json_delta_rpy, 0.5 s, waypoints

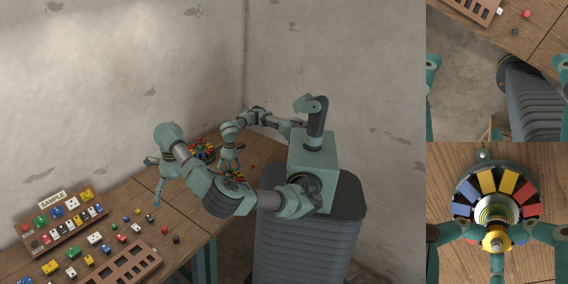R 387 -229 112, 0 0 -100, -27 96 0, 28, tips 0 -23 132, 18 11 132, -19 12 132. L 489 263 380, 0 0 -100, 50 -86 0, 142, tips 0 82 147, 71 -41 147, -71 -41 147. Base. Camera 145 1078 1159, 20 -81 -55, -97 -23 -2

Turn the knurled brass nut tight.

{"right": {"position": {"x": 1.4, "y": -0.3, "z": 0.8}, "rotation": {"roll": -0.1, "pitch": 0.0, "yaw": -76.8}, "thumb": {"thumb_x": 0.0, "thumb_y": -1.0, "thumb_z": 0.0}, "index": {"index_x": 1.0, "index_y": 0.0, "index_z": 0.1}, "middle": {"middle_x": -1.0, "middle_y": 0.0, "middle_z": 0.0}}, "left": {"position": {"x": 0.3, "y": -0.3, "z": 0.0}, "rotation": {"roll": 0.0, "pitch": -0.1, "yaw": -0.5}}}
